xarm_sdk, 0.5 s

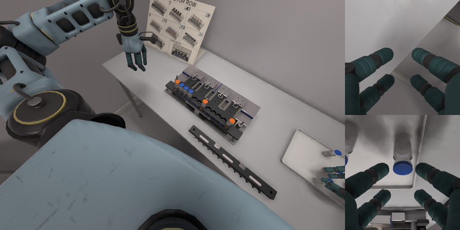R 383 -474 68, 10 46 -88, -98 21 0, 29, tips 18 -23 131, 19 22 131, -19 23 131, -19 -23 131. L 387 368 195, 0 0 -100, -89 -46 0, 20, tips 19 18 131, 19 -18 131, -19 -18 131, -19 18 131. Base. Camera 105 32 548, 38 23 -90, 52 -86 0
right.set_servo_cartesian([383.0, -474.0, 68.2, 179.8, 28.0, -102.2])
right.set_gripper_position(220)
right.move_thumb(18.5, -22.7, 131.5)
right.move_index(18.6, 22.5, 130.8)
right.move_middle(-18.6, 22.6, 130.6)
right.move_ring(-18.6, -23.0, 131.3)
left.set_servo_cartesian([386.6, 367.6, 195.1, -179.9, -0.1, -62.7])
left.set_gripper_position(151)
left.move_thumb(18.5, 18.0, 131.3)
left.move_index(18.6, -18.1, 130.8)
left.move_middle(-18.6, -17.8, 131.0)
left.move_ring(-18.6, 17.9, 130.9)
base.move(0.0, 0.0, 0.0)

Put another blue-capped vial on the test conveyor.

right.set_servo_cartesian([382.7, -473.6, 65.2, 179.9, 28.0, -102.1])
right.set_gripper_position(138)
right.move_thumb(18.5, -16.7, 131.5)
right.move_index(18.6, 18.5, 131.8)
right.move_middle(-18.6, 18.6, 131.6)
right.move_ring(-18.6, -17.0, 131.3)
left.set_servo_cartesian([386.6, 367.7, 195.1, -179.9, -0.1, -62.7])
left.set_gripper_position(150)
left.move_index(18.6, -17.6, 131.6)
left.move_middle(-18.6, -17.6, 131.1)
left.move_ring(-18.6, 17.6, 131.1)
base.move(-0.1, 0.0, 0.0)
